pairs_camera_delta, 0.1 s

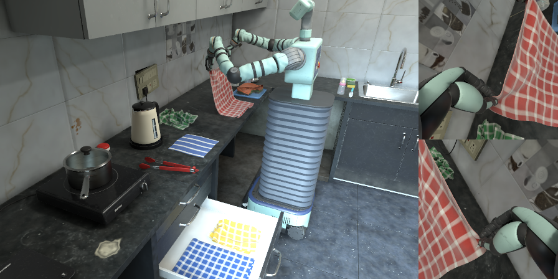R 122 -566 2197, 1 90 44, -100 0 4, 0, tips 13 36 103, 18 46 105, 4 45 104. L 4 -450 1962, 1 90 43, 49 37 -79, 0, tips 14 -39 103, 17 -45 105, 4 -46 105. Base. Camera 1597, 2 -89 -45

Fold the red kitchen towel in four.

R: position x=-23 y=+13 z=+18 rotation rx=+0.4 ry=-0.4 rz=+0.7 thumb thumb_x=+4 thumb_y=+26 thumb_z=-14 index index_x=-1 index_y=-19 index_z=-9 middle middle_x=+0 middle_y=-6 middle_z=-3 | L: position x=-23 y=+13 z=+18 rotation rx=+0.4 ry=-0.4 rz=+0.7 grip=+1 thumb thumb_x=+3 thumb_y=-25 thumb_z=-14 index index_x=-1 index_y=+20 index_z=-10 middle middle_x=+0 middle_y=+9 middle_z=-5
